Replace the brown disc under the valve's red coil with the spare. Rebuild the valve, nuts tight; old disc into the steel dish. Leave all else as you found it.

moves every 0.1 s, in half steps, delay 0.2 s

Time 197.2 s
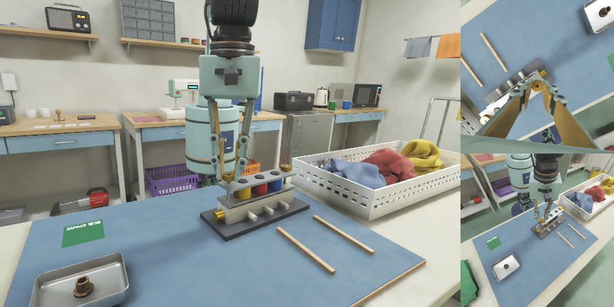C517 R503553383500600500401500516027e495383464

R500504500
R500500500
hold
hold
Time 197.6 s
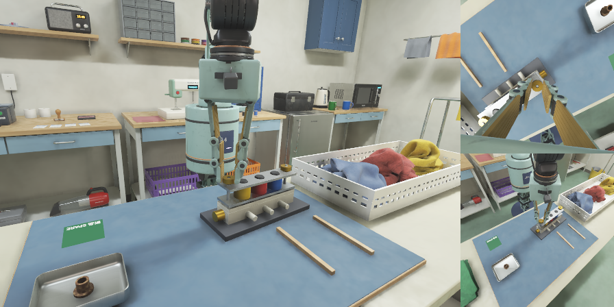C517 R503554383500600500401500516027e495384463

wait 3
R500500500500532500500
R500500500500566500500
R500500500500580500500
R500500500500580500500
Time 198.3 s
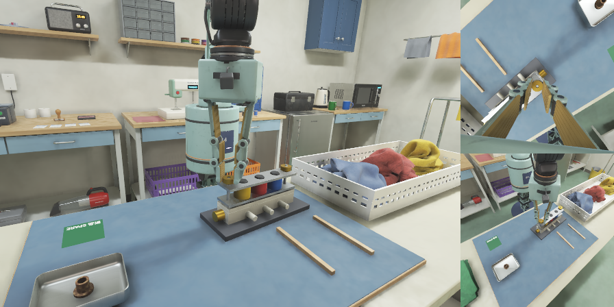C517 R503554383500600500405500533027e495384463

R500500500500580500500
R500500500500580500500
R500500500500578500500
R500500500500578500500
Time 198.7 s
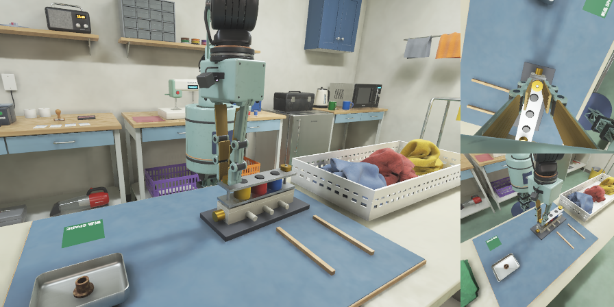C517 R503554383500600500442500581027e495384463

R500500500500578500500
R500500500500580500500
R500500500500580500500
R500500500500578500500
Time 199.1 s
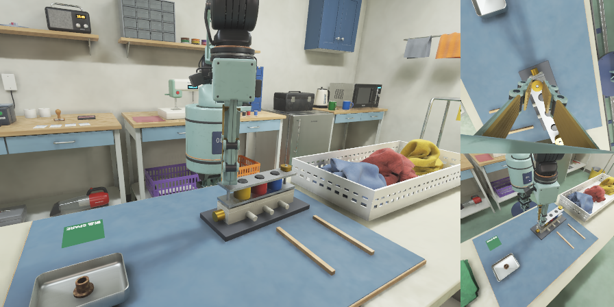C517 R503554383500600500498500600027e495384464

R500500500500578500500
R500500500500578500500
R500500500500580500500
R500500500500580500500
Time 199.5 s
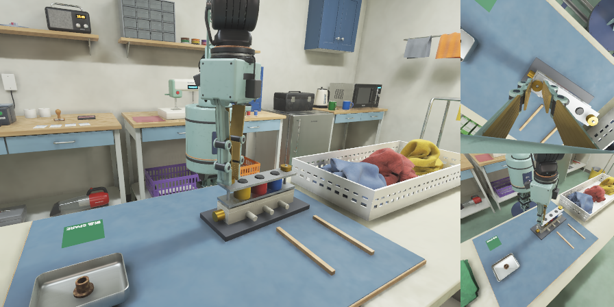C517 R503554383500600500556500583027e495384464

R500500500502578499500
R500500500502578499500
R500500500500580500500
R501500502500580500500
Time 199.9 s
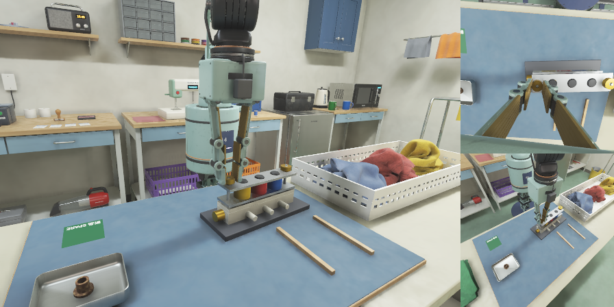C517 R503554383500600500593500536027e495384463

R500500500500578500500
R500502500500578500500
R500502500500580500500
R501502502500580500500
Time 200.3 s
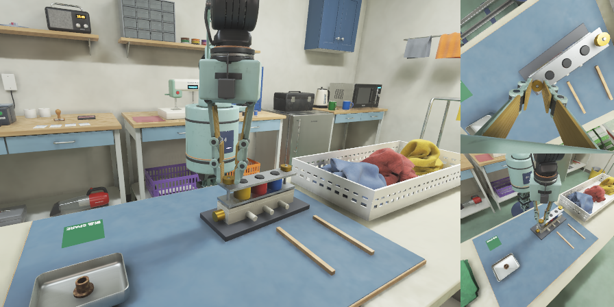C517 R503554383500600500597500476027e495384463

R501502502500580500500
R500502500500578500500
R500502500502578499500
R500502500502578499500
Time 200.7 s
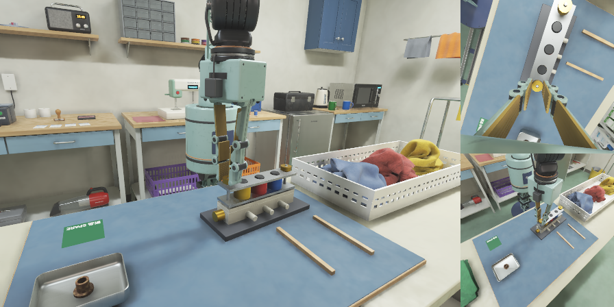C517 R503554383500600500559500419027e495384463

R501502502500580500500
R501502502500580500500
R501502502500578500500
R500502500500578500500
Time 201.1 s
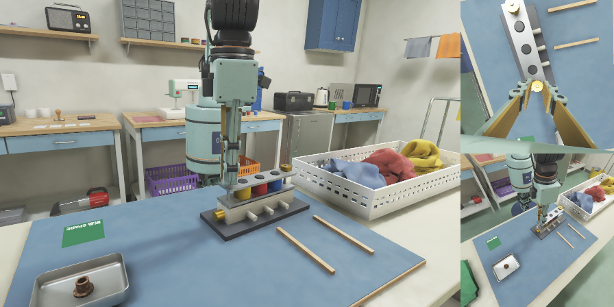C517 R503554383500600500510500400027e495384463

R500502500500580500500
R500502500500580500500
R500502500500578500500
R500502500499578498500
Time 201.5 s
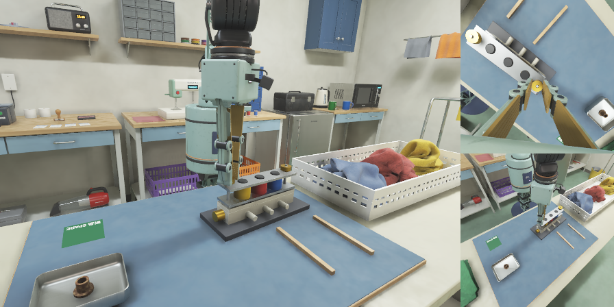C517 R503554383500600500451500413027e495384463

R500502500499580498500
R500502500500568500500
R500502500500538500500
hold
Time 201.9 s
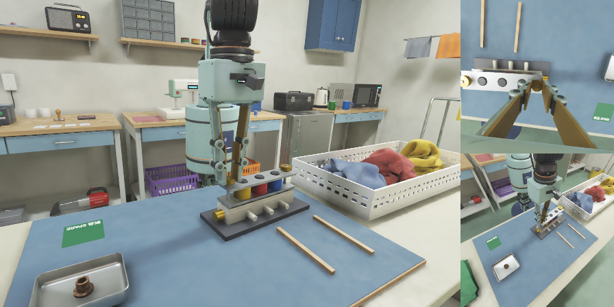C517 R503554383500600500410500456027e495384463

R500502500500500500500
hold
hold
R500502500500498500509
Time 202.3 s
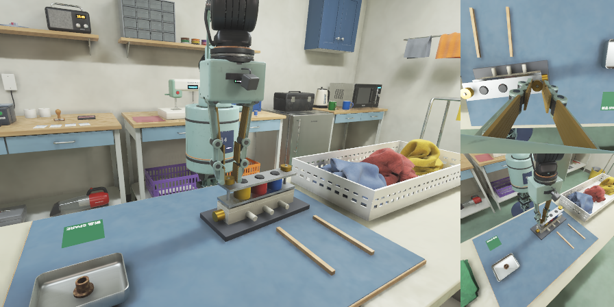C517 R503554383500600500406500466027e495384463

R500502500500490500500
R500502500500462500500
R500502500500432500500
R500500500500420500500
R500498500500420500500
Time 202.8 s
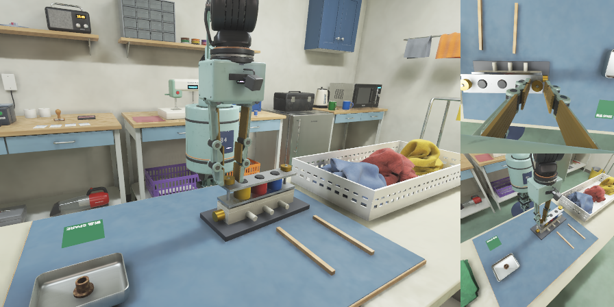C517 R503555383500600500419500441036e495384463

R500500500500420500500
R500500500500420500500
R500500500500420500500
R500500500500420500500
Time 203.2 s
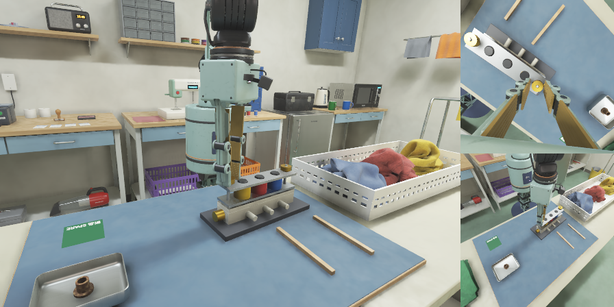C517 R503555383500600500461500408036e495384463

R500500500500420500500
R500500500500420500500
R500500500500420500500
R500500500500422500500
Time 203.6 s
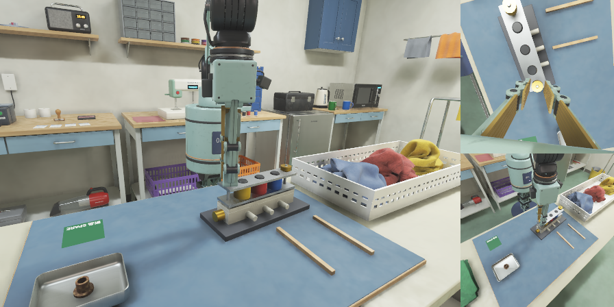C517 R503555383501600500522500402036e495384463

R500500500500422500500
R500500500498420501500
R500500500498420501500
R500500500500420500500
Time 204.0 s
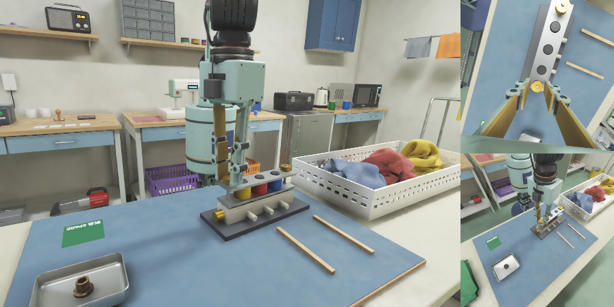C517 R503555383500600500574500433036e495384463

R500500500500420500500
R500500500500420500500
R500498500500422500500
R500500500500422500500
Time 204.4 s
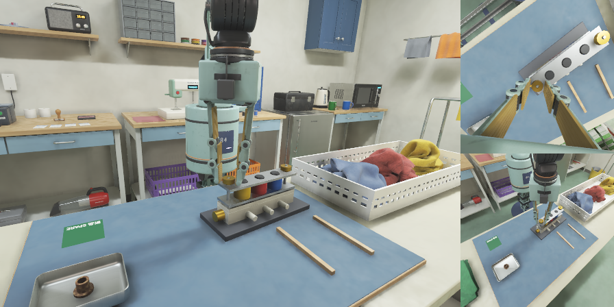C517 R503555383500600500599500489036e495384463

R500500500500420500500
R500500500500420500500
R500500500500420500500
R500500500500420500500
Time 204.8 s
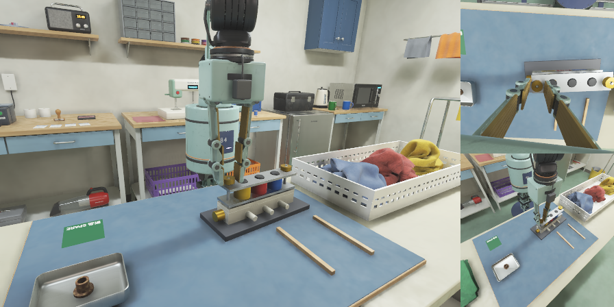C517 R503554383500600500588500548036e495384463

R500500500500422500500
R500500500498422501500
R500500500498420501500
R500500500500420500500
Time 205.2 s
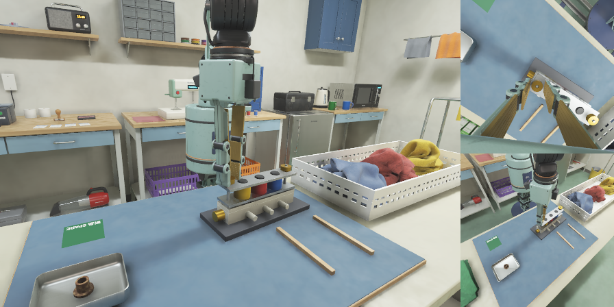C517 R503554383500600500544500590036e495384463

R500500500500420500500
R500500500500420500500
R500498500500420500500
R500500500500422500500
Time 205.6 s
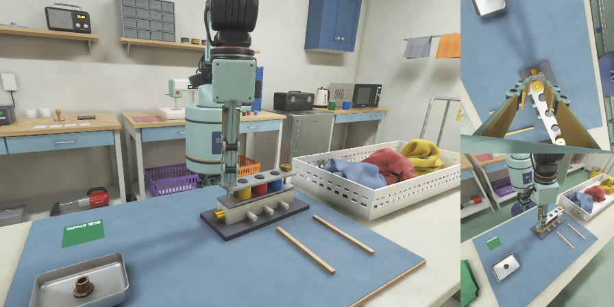C517 R503555383500600500483500599036e495384463

R500500500500420500500
R500500500500420500500
R500500500500424500488
R500500500500450500500
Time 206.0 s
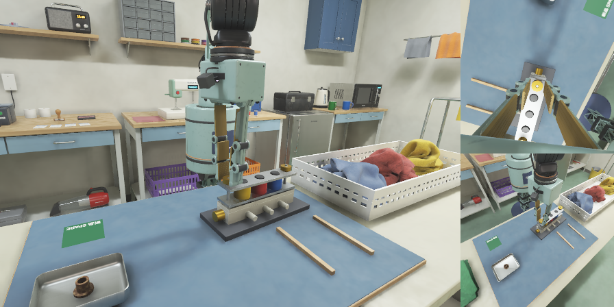C517 R503554383500600500429500571036e495384463

R500500500500478500500
R500500500500492500500
hold
R500500500500526500500
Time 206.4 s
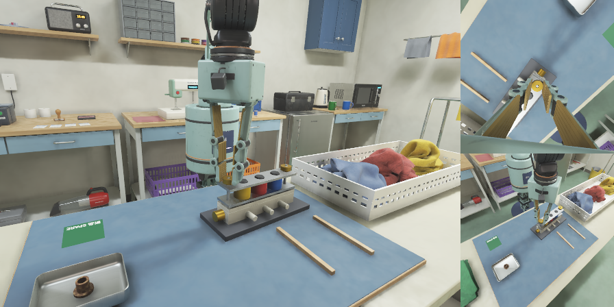C517 R503554383500600500410500544028e495384463

R500500500500560500500
R500500500500578500500
R500500500500580500500
R500500500500578500500
